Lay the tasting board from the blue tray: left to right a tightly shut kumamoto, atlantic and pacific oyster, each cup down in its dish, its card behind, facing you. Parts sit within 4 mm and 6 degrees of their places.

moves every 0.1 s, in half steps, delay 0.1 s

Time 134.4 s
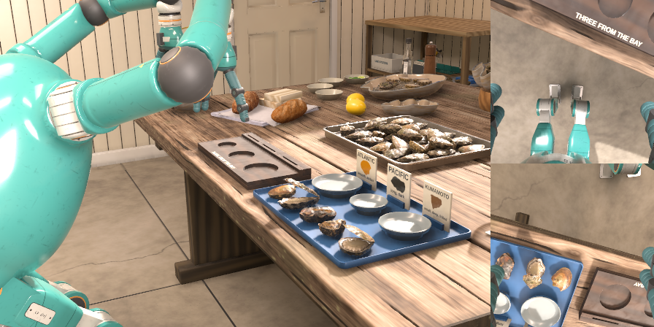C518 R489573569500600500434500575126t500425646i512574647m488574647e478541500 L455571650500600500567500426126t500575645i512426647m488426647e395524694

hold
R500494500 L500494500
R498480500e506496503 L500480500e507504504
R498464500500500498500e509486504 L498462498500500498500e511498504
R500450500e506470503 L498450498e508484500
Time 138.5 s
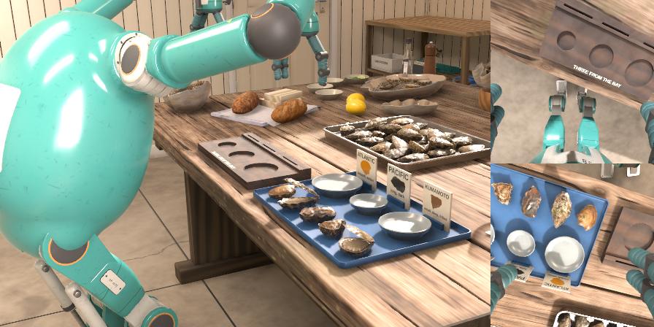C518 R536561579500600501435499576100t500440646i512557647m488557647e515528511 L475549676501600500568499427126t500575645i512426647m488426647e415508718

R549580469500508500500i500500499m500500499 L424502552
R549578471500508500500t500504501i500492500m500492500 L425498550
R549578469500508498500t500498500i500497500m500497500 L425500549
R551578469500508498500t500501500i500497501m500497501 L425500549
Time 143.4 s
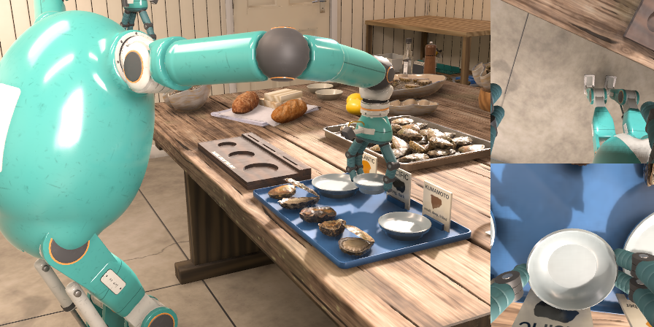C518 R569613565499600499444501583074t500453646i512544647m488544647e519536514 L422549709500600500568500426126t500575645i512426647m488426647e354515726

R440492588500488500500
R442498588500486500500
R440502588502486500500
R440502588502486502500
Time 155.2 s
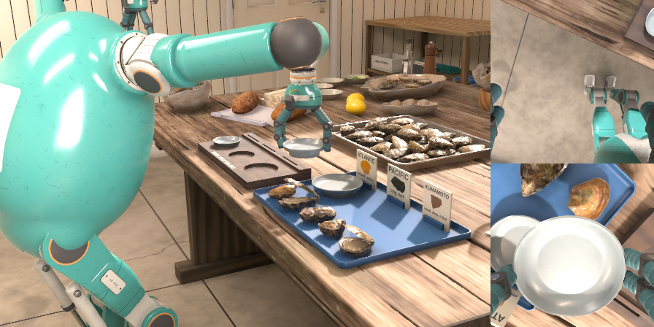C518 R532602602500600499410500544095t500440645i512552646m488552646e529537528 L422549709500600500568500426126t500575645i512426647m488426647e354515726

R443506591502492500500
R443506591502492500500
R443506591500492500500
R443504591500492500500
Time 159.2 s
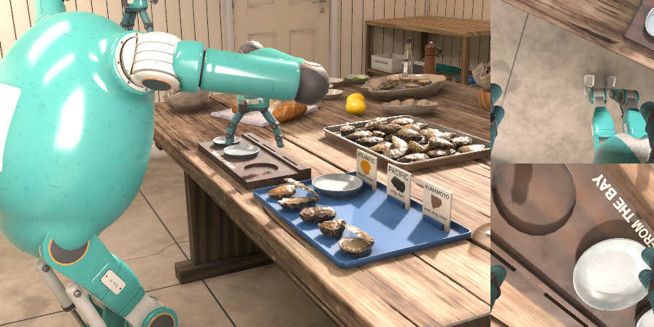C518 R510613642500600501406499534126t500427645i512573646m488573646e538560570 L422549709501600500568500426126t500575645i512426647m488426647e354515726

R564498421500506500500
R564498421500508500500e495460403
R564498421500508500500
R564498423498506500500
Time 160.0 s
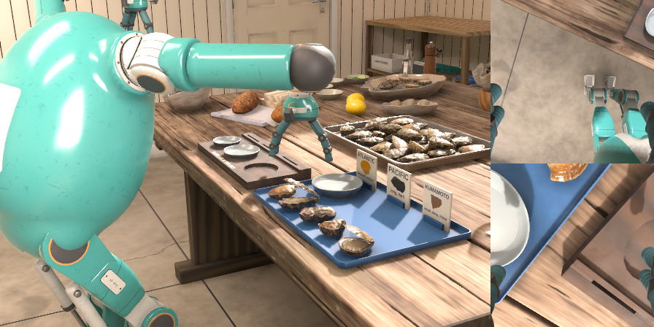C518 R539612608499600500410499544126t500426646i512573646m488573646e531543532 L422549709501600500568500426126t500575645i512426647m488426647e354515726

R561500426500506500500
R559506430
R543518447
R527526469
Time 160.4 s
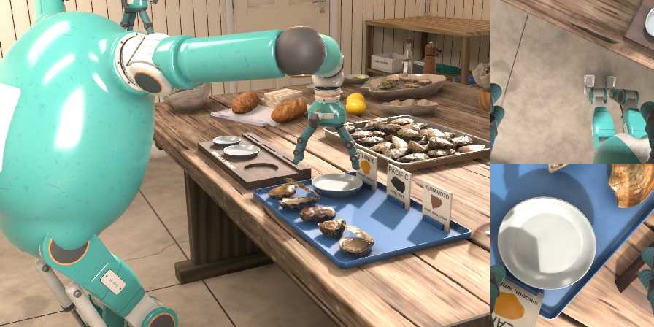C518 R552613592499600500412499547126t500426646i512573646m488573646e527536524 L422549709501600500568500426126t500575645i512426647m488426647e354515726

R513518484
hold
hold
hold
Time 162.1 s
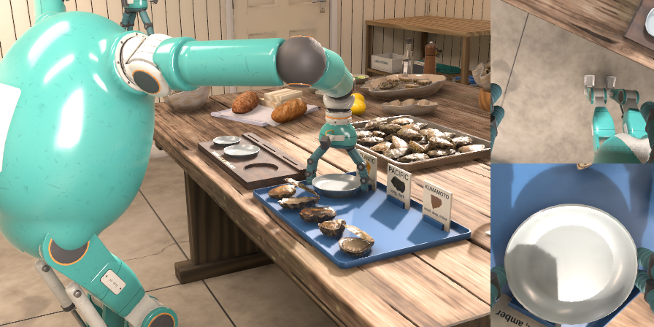C518 R555625590499600499412500547116t500431645i512564646m488564646e528541526 L422549709500600500568500426126t500575645i512426647m488426647e354515726

Rt500515503i500491502m500491502
Rt500515503i500490502
Rt500515503i500489502m500489502
R498496502
R495480503
R490460508
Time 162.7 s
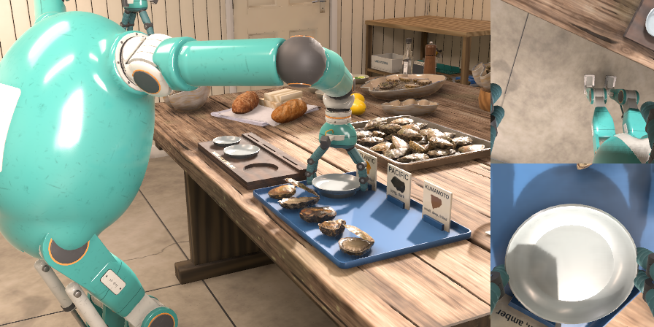C518 R554624590499600499412500547114t500433646i512564647m488564647e528541525 L422549709500600500568500426126t500575645i512426647m488426647e354515726

R468452526500498500500
R444454544500494500500e508488514
R430466558500492500500
R423478562500490500500
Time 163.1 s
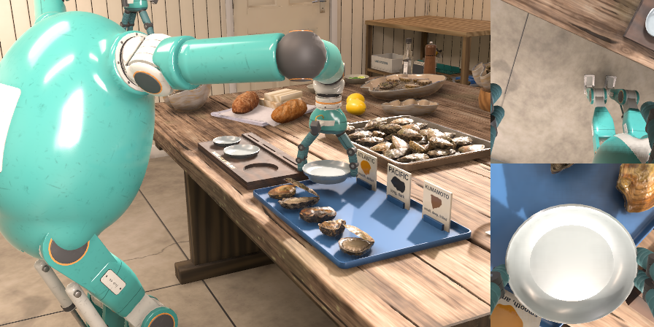C518 R546614597499600499411500545114t500433646i512564647m488564647e529539528 L422549709500600500568500426126t500575645i512426647m488426647e354515726

R420486566500490498500
R420488566500490498500
R420490566502488500500
R420492566502488500500
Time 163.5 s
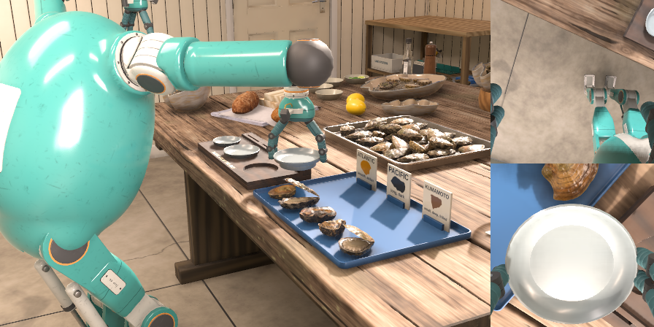C518 R528611611500600499407501538114t500433646i512564647m488564647e534547539 L422549709500600500568500426126t500575645i512426647m488426647e354515726

R422500564500492500500
R427512559500492500500
R449526541
R471536523
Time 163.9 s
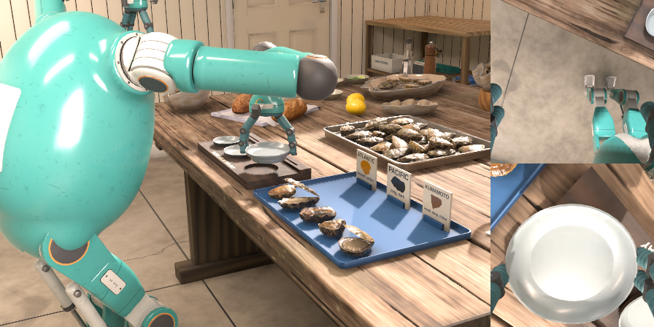C518 R511613625501600500405501531114t500433646i512564647m488564647e537557556 L422549709500600500568500426126t500575645i512426647m488426647e354515726

R490524508
R498508502
hold
hold
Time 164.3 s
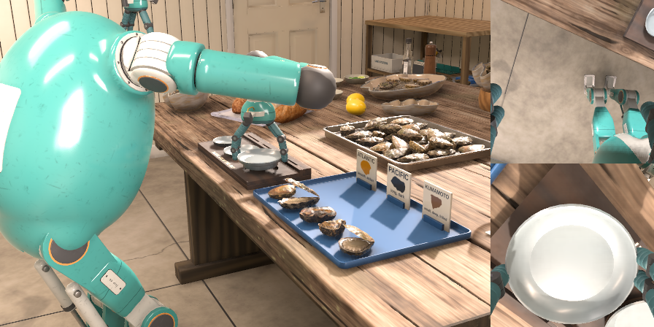C518 R509617626501600500405501531114t500433646i512564647m488564647e537560557 L422549709500600500568500426126t500575645i512426647m488426647e354515726

R500502500e500494498
R502508500
R502514500
R500518500
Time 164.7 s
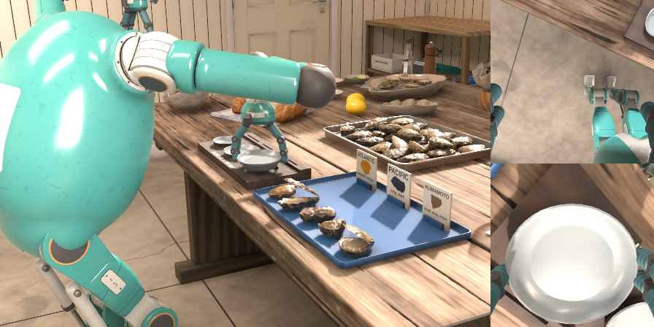C518 R509619626500600500405500531114t500433646i512564647m488564647e537560557 L422549709500600500568500426126t500575645i512426647m488426647e354515726

R500514500
R498512500t500511502i500492502m500492502
R500508502t500504501i500497501m500497501
R500504502t500499500i500501500m500501500
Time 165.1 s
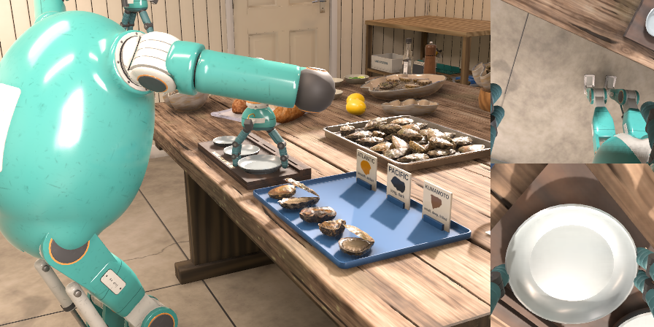C518 R509622626500600500405500531114t500433646i512564647m488564647e537562557 L422549709500600500568500426126t500575645i512426647m488426647e354515726

R500500500t500498500i500502500m500502500
Rt500497500i500503500m500503500
Rt500496500i500504500m500504500
Ri500504500m500504500
Ri500503500m500503500
hold
R500496500m500501500
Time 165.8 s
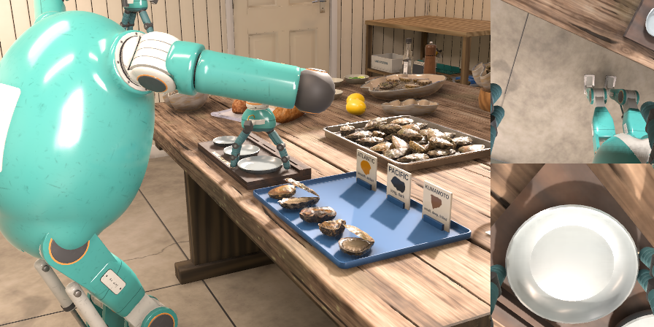C518 R509622626500600500405500531126t500427646i512571647m488571647e537562557 L422549709500600500568500426126t500575645i512426647m488426647e354515726

R500478500
R501456496500498500500t500504500i500496500m500496500
R506442481500488500500t500511500i500489500m500488500
R513440464500478500500t500511500i500489500
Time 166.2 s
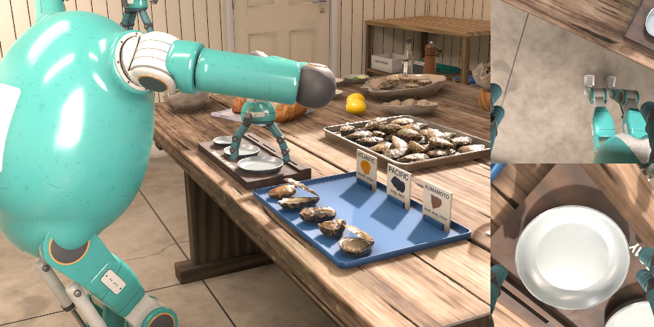C518 R510614625501600500404501527118t500432646i512566647m488566647e537557555 L422549709500600500568500426126t500575645i512426647m488426647e354515726

R519450453500470502500t500509499i500489499m500489499
R521466445500464502500t500507499i500489499m500489499
R521482443500462500500t500506500i500489500m500489500
R521488445500462500500t500506500i500488500m500487500
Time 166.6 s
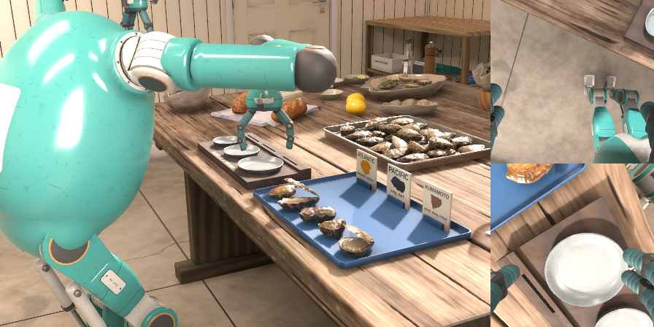C518 R514606615500600500400500506095t500442646i512554646m488554646e536549545 L422549709500600500568500426126t500575645i512426647m488426647e354515726

R521492447500464502500t500507500i500487500m500487500
R520494449500462502500t500508500i500488500m500488500
R520496451500462500500t500509500i500488500m500488500
R517496452500462500500t500509500i500495500m500495500
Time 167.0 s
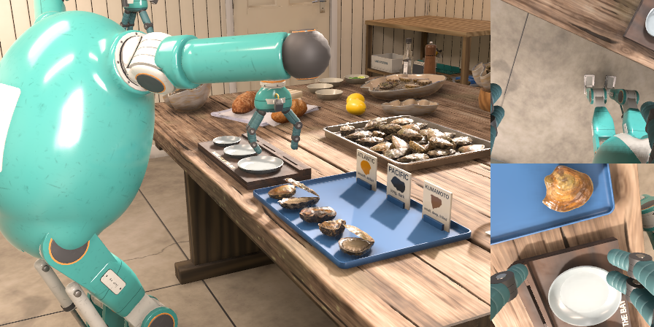C518 R519605602499600500403499474070t500451646i512538647m488538646e529536528 L422549709500600500568500426126t500575645i512426647m488426647e354515726

R517496454500462500500t500509500i500495500m500495500
R519498455500462500500t500509500i500496500m500497500
R519498455500462500500i500499500m500499500
R517496456500462500500i500496500m500496500
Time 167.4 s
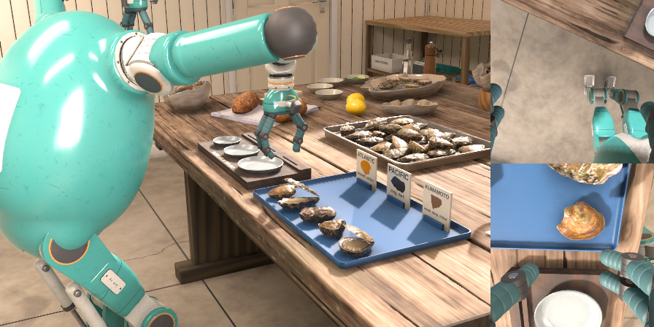C518 R523604592499600500415499448055t500461646i512533647m488533647e521525520 L422549709500600500568500427126t500575645i512426647m488426647e354515726

R517496456500462500500t500503500i500499500m500499500
R517498456500462500500t500503500i500498500m500498500
R517498456500462500500t500509498i500494499m500494499
R516496458500462500500t500502500i500499500m500499500
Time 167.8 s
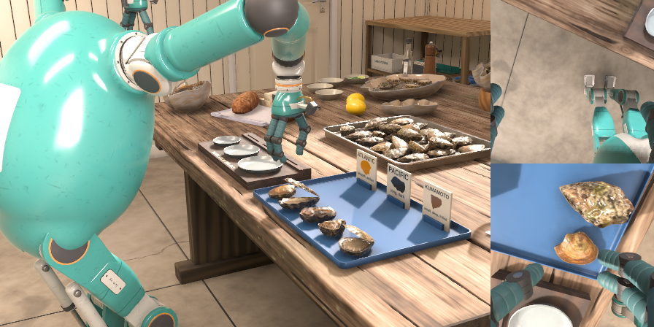C518 R527603582499600500433500426048t500466645i512531646m488531646e513514515 L422549709500600500568500426126t500575645i512426647m488426647e354515726

R516496458500462500500t500501500i500501500m500501500e468474486
R516498458500462500500e470478486
R516498458500462500500e471474490
R517498456498462500500
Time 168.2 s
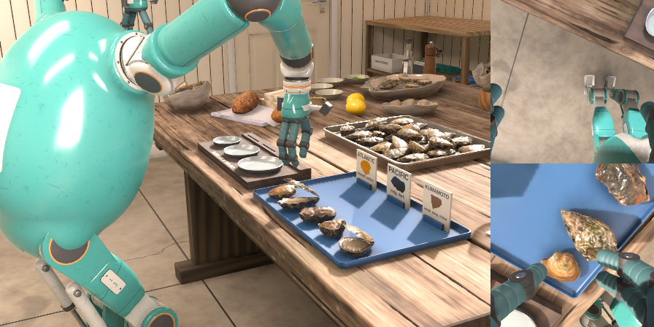C518 R531603573499600500457500410047t500467645i512531646m488531646e506508513 L422549709501600500568500426126t500575645i512426647m488426647e354515726

R517496456500462500500
R516496458500462500500
R516496458500462500500
R517498456500462500500
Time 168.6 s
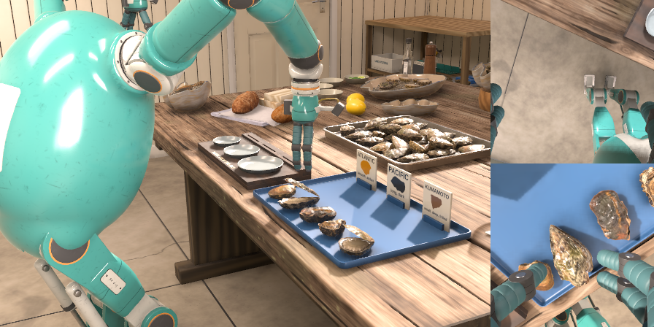C518 R535602564499600499484499401047t500467645i512531646m488531646e500503511 L422549709500600500568500426126t500575645i512426647m488426647e353515726

R517498454500462500500
R519498453500462500500
R519498453500462500500
R519498453500462500500
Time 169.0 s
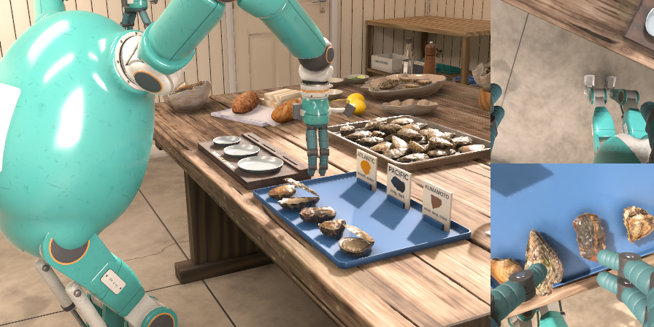C518 R539601553499600499513500401047t500467645i512531646m488531646e496501510 L422549709500600500568500426126t500575645i512426647m488426647e353515726

R520500451500462498500
R521506447500462498500
R521512445500462500500
R521516445502462500500
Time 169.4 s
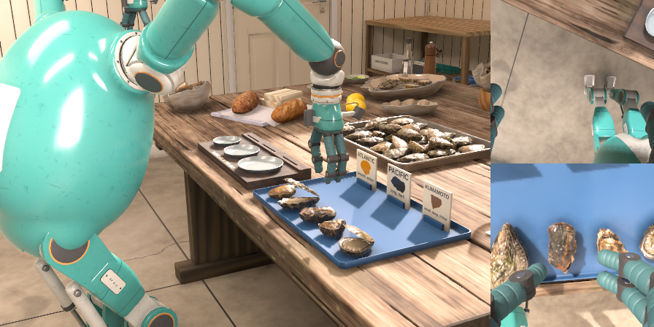C518 R543603542500600500540500408047t500467645i512531646m488531646e493501508 L422549709501600500568500426126t500575645i512426647m488426647e353515726

R523530447502462500500
R520544451500464498500
R515552466500474498500
R507552483500486500500
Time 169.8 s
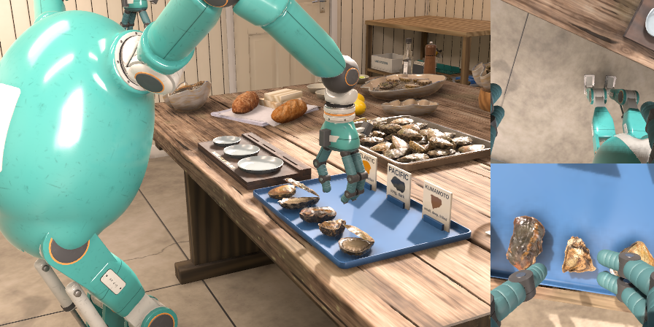C518 R548611532500600501561501421047t500467645i512531646m488531646e496504507 L422549709501600500568500426126t500575645i512426647m488426647e353515725

R501532494
hold
hold
R500500500
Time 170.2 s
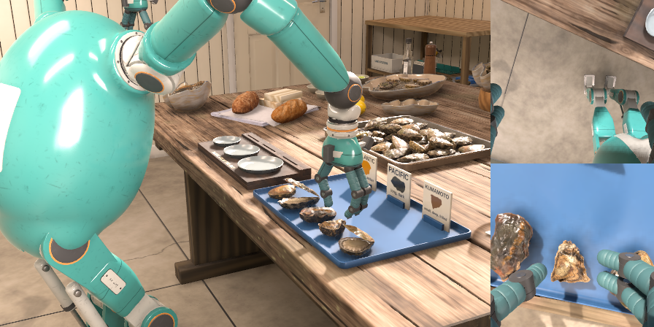C518 R548615531500600500563501422047t500467645i512531646m488531646e498506508 L422549709501600500568500427126t500575645i512426647m488426647e353515726

hold
R496506499e499506496
R488516498498502500500
R486526497498502498500
R493532496498502498500
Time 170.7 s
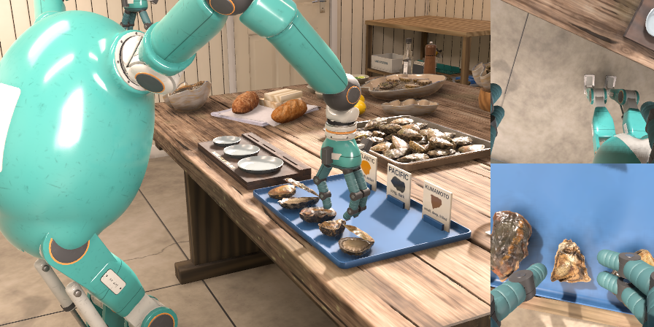C518 R546618531500600500562500422047t500467645i512531646m488531646e499507507 L422549709500600500568500426126t500575645i512426647m488426647e354515726

R498532500
R500532500498502500500
R500524500
hold
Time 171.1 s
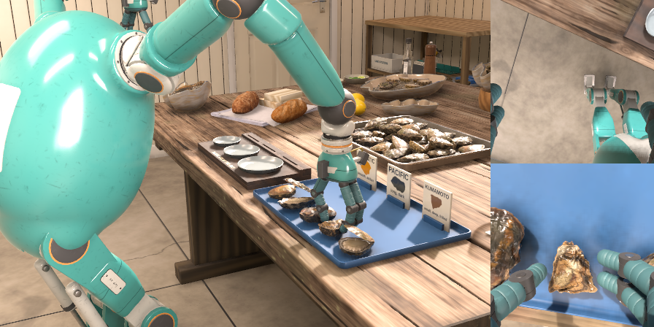C518 R546625531501600499562499421047t500467645i512531646m488531646e503509509 L422549709500600500568500426126t500575645i512426647m488426647e354515726

R500502500
Rt500504500i500496500m500496500
Rt500505500i500495500
Rt500505500m500495500
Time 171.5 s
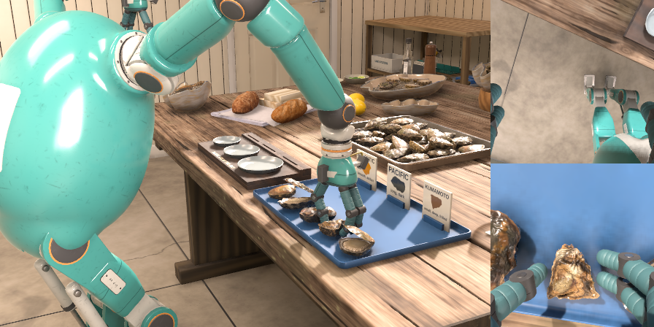C518 R546625531501600499561498421042t500470645i512529646m488529646e503509509 L422549709500600500568500426126t500575645i512426647m488426647e353515726

Rt500505500i500495500m500496500
Rt500505500i500495500m500496500
Rt500505500m500496500
Rt500499500i500495500m500501500
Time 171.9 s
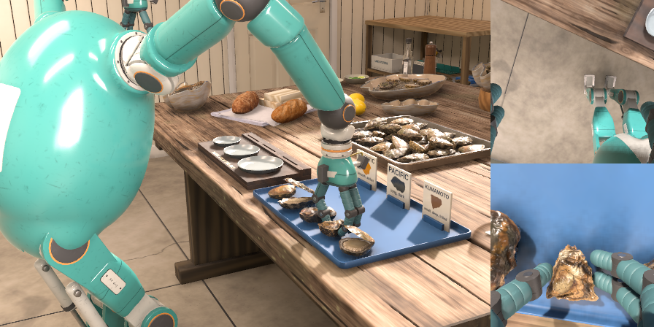C518 R546625531501600499561499421033t500475646i512523646m488525647e503509509 L422549709500600500568500426126t500575645i512426647m488426647e354515726

Rt500498500i500496500m500501500
Ri500495500
Ri500495500
Ri500495500
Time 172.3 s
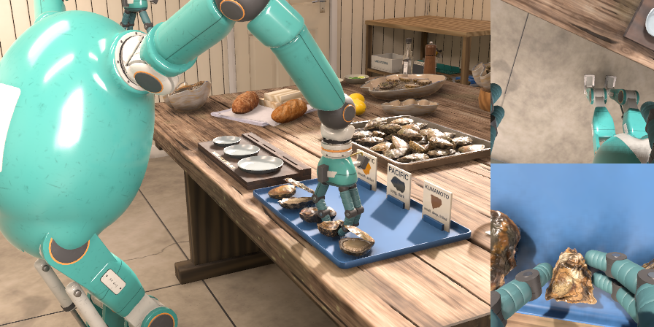C518 R546625531501600499561498421033t500473646i512519646m488526647e503509509 L422549709500600500568500426126t500575645i512426647m488426647e354515726

Ri500495500
Ri500495500
Ri500495500
Ri500495500
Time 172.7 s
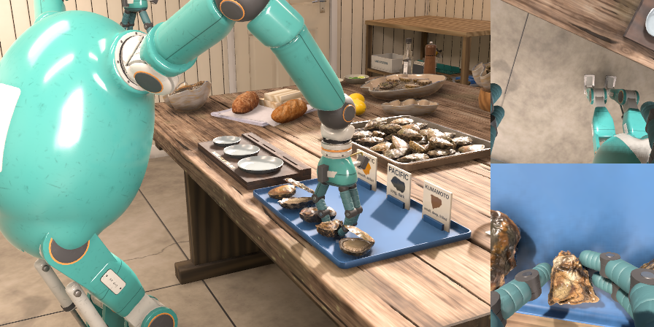C518 R546625531501600499561498421031t500473646i512514647m488526647e503509509 L422549709500600500568500426126t500575645i512426647m488426647e354515726

Rt500502500i500499500m500499500
Rt500506498i500498498m500496499
Ri500498498
R500498500i500496498m500496499
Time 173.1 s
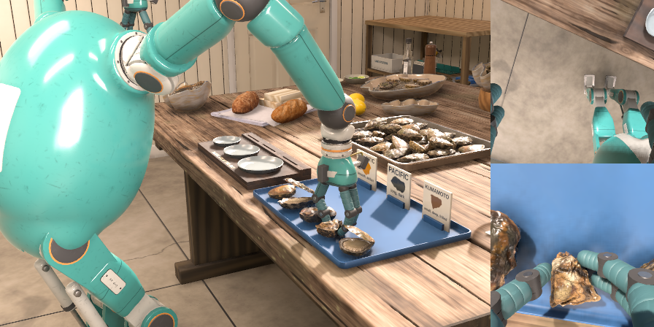C518 R546625531501600499561498421028t500475645i512513646m488525646e503509509 L422549709500600500568500426126t500575645i512426647m488426647e354515726

R500492500t500506499i500495498m500496499
R500482500t500506499i500494498m500495499
R500472500t500507499i500493498m500495499
R500466500t500507498
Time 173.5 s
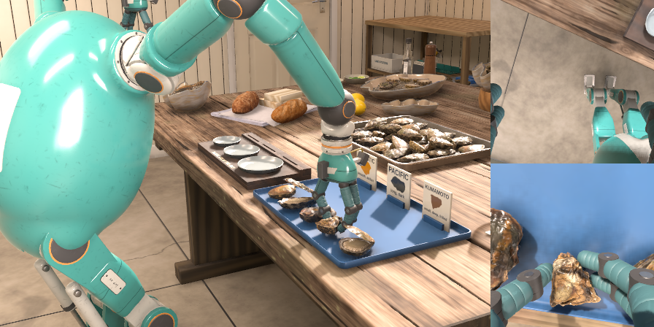C518 R546622530501600499561498421023t500477645i512511646m488523646e501508508 L422549709500600500568500426126t500575645i512426647m488426647e354515726

R500478500t500507498m500495499
Rt500505498i500496499m500495499
Rt500499502i500501502m500500501
Rt500499502i500500502m500498501
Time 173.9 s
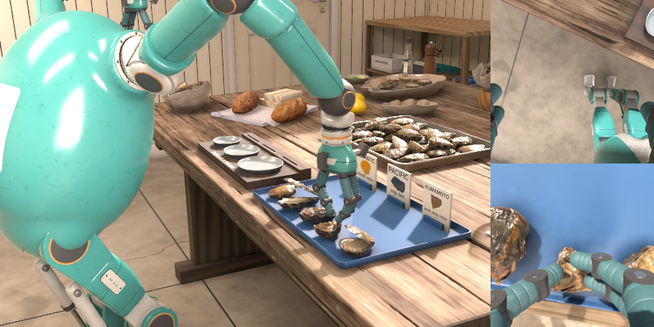C518 R546619530501600499561498421011t500484643i512506645m488518645e499506508 L422549709500600500568500426126t500575645i512426647m488426647e354515726

Rt500500502i500499502
R500498500t500503501i500497501m500497501
Rt500504501m500496501
R500500500t500504500m500496500
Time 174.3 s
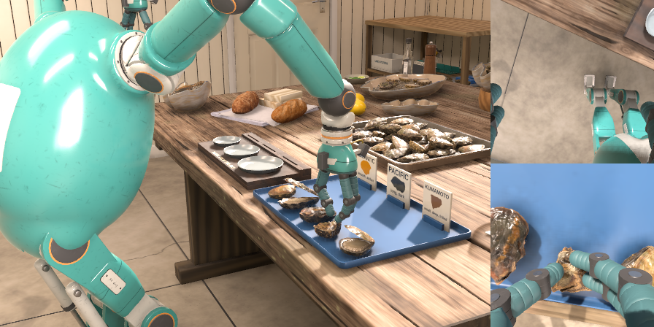C518 R546619530501600499561498421009t500484645i512505647m488516647e499506508 L422549709500600500568500426126t500575645i512426647m488426647e354515726

Rt500505500m500495500
Rt500505500m500495500
Rt500499500i500508500m500499500
R498486500t500489500i500517500m500510500
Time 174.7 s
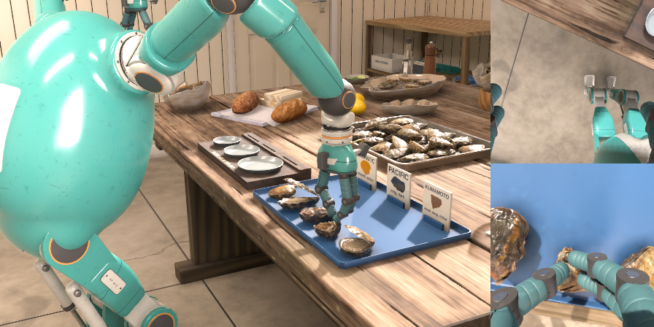C518 R546619530501600499561498421002t500489645i512505647m488511647e499506508 L422549709500600500568500426126t500575645i512426647m488426647e354515726

R496470499t500480500i500525500m500519500
R496468499502510500500t500478500i500524500m500521500
R494480497502522502500t500485500m500515500
R493498496502520502500
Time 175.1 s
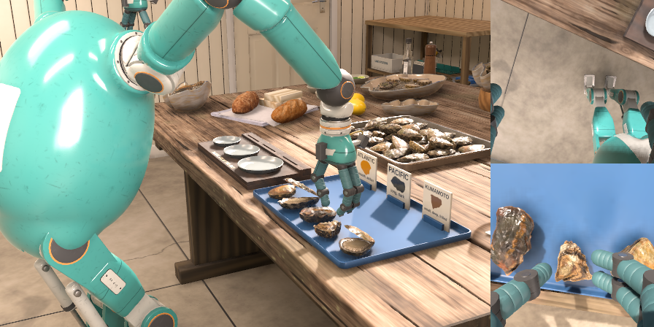C518 R545613530500600499555499416047t500467646i512531647m488531647e495503507 L422549709501600500568500426126t500575645i512426647m488426647e353515726

R491512496502510500500
R493514496
hold
hold
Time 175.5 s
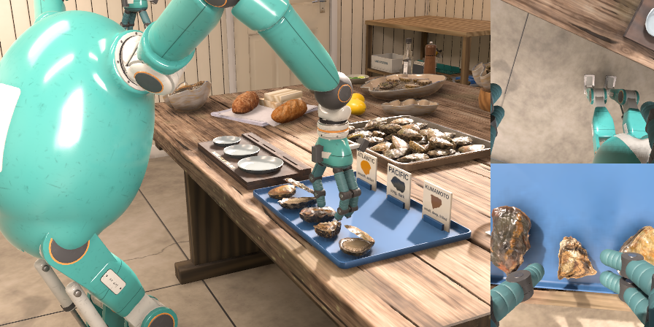C518 R543615529500600500551500414053t500464646i512534647m488534647e496503507 L422549709500600500568500426126t500575645i512426647m488426647e354515726

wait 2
R497512493
R494524487
R496532489498498500500
R499534496
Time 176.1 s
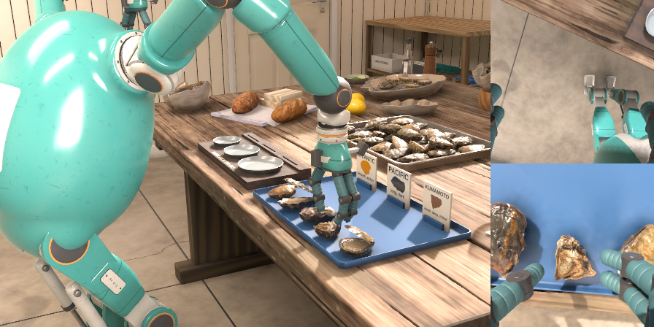C518 R543619528500600500551500414053t500464646i512534647m488534647e497505508 L422549709500600500568500426126t500575645i512426647m488426647e354515726

R500532500
R500528500
R500516500
R500506500500498500500
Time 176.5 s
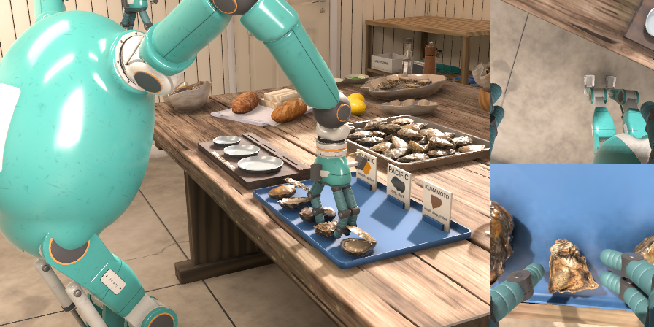C518 R542625528500600499552499415053t500464646i512534647m488534647e501507509 L422549709500600500568500426126t500575645i512426647m488426647e353515726

hold
Rt500504500i500495500m500496500
Rt500505500m500495500
Rt500505500i500495500m500495500
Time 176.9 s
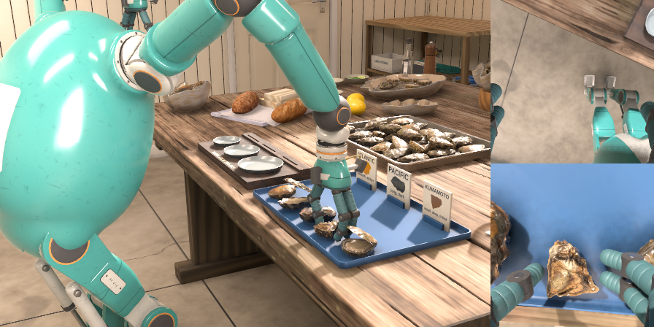C518 R542625528500600499553499415050t500466646i512532647m488533647e501507509 L422549709500600500568500426126t500575645i512426647m488426647e353515726

Rt500505500i500495500m500495500
Rt500506500i500494500m500494500
Rt500506500i500494500m500494500
Rt500501500i500494500m500498500
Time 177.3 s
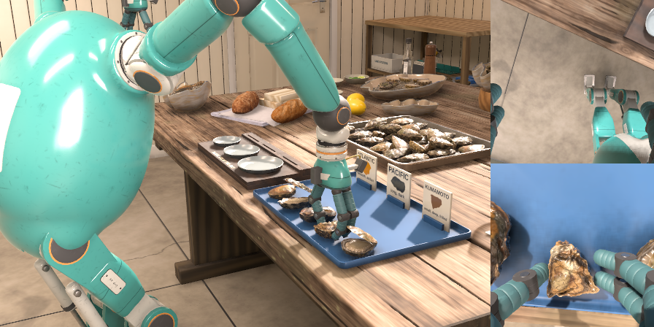C518 R543625528500600499553499415038t500472646i512526647m488527647e501507509 L422549709500600500568500426126t500575645i512426647m488426647e353515726

Ri500494500m500501500
Ri500494500
Ri500494500
Ri500494500
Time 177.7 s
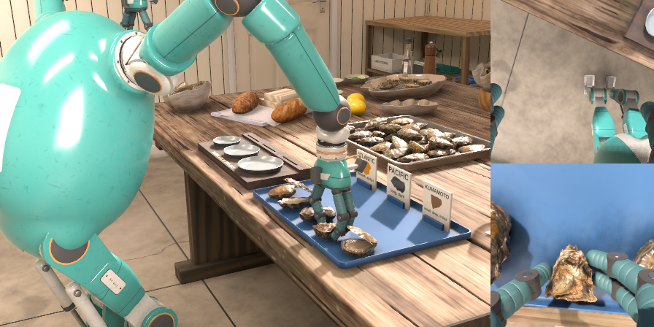C518 R543625528500600499553499415034t500472646i512519647m488527647e501507509 L422549709500600500568500426126t500575645i512426647m488426647e354515726

Ri500494500
Ri500494500
Ri500494500
Rt500502499i500498499m500498499
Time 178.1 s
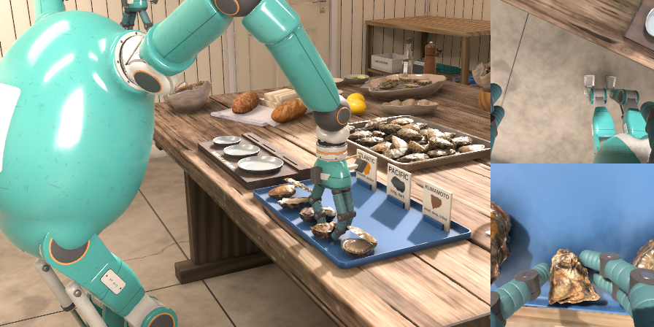C518 R543625528500600499553499415032t500472646i512514647m488527647e501507509 L422549709500600500568500426126t500575645i512426647m488426647e354515726

Rt500506498i500497498m500495499
R500498500t500507498
R500492500i500496498
R500482500t500506499i500495498m500496499
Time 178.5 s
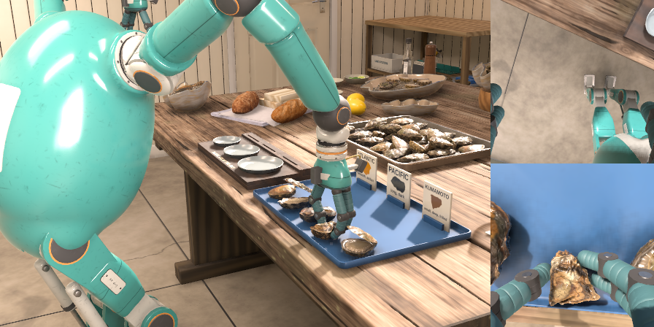C518 R543625528500600499553499415029t500473645i512513647m488525646e501507509 L422549709500600500568500426126t500575645i512426647m488426647e354515726

R500472500t500507499i500494498m500495499
R500466500
R500478500t500508498i500493498m500494499
hold
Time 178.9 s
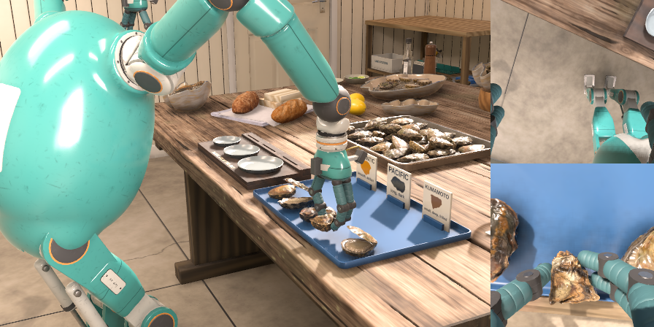C518 R543620528500600499553499415028t500474645i512513647m488524646e498504508 L422549709500600500568500426126t500575645i512426647m488426647e354515726

R500500500t500509498
Ri500492497
Rm500494498
Rt500509497
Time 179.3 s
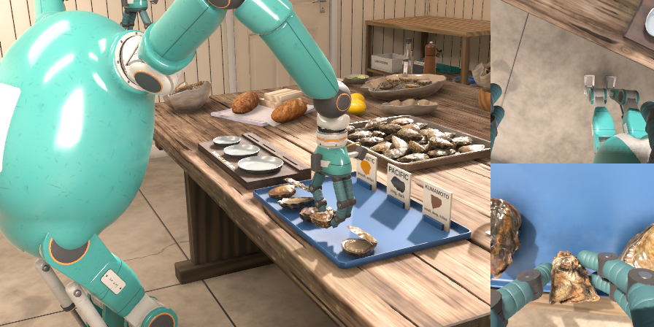C518 R543619528500600499553499415027t500475646i512513647m488524647e497504508 L422549709500600500568500426126t500575645i512426647m488426647e354515726

Rm500493498
Rt500510497
hold
R500496500
R500480502i500491497
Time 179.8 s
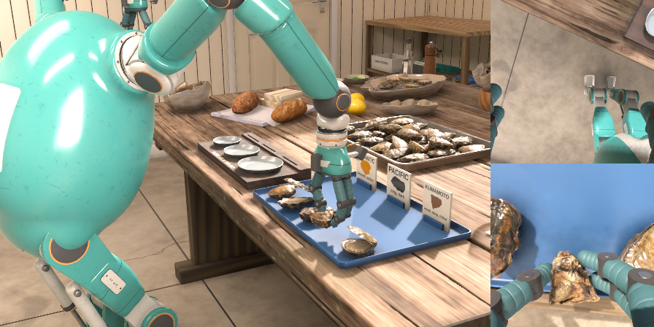C518 R543619528500600499553499415027t500475645i512513647m488524646e497504508 L422549709500600500568500426126t500575645i512426647m488426647e354515726

R496458507500502500500m500493498e473486493
R491438525500510500500t500511497e463478493
R485426544500516500500
R476438569500520502500
